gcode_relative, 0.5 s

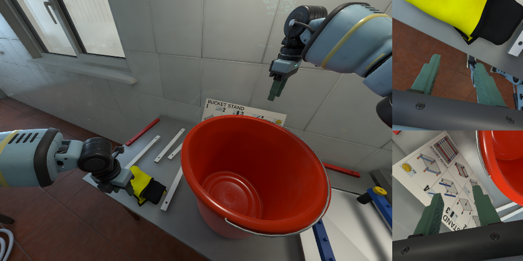R 637 -292 404, 0 0 -100, -67 74 0, 42. L 407 268 132, 1 1 -100, -19 -98 -1, 48. Base. Head 0 40. Camera 178 0 615, 77 0 -64, 0 -100 0

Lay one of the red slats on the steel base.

M100 (base) 61.8 84.9 -3.8
